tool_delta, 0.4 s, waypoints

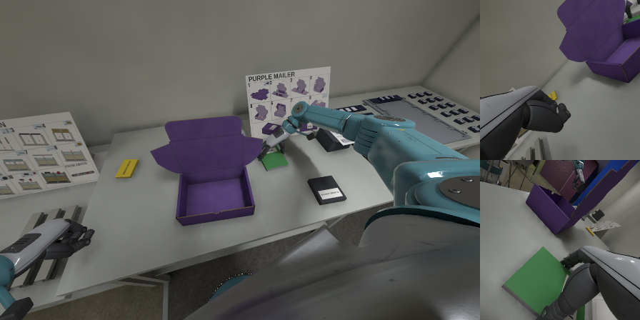R 142 546 487, -3 100 -1, -95 -3 -30, 96, tips 15 -13 123, 21 104 125, 4 103 125. L -385 432 100, -1 99 14, 8 14 -99, 0, tips 34 -64 102, 21 -42 64, 5 -40 64. Base. Head -29 50. Camera 560, 0 77 64, 100 0 0

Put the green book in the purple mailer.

R500503466499500500490t501534505i499477504m500488501 L500500500t500499499i500500500m500500500 B500500500
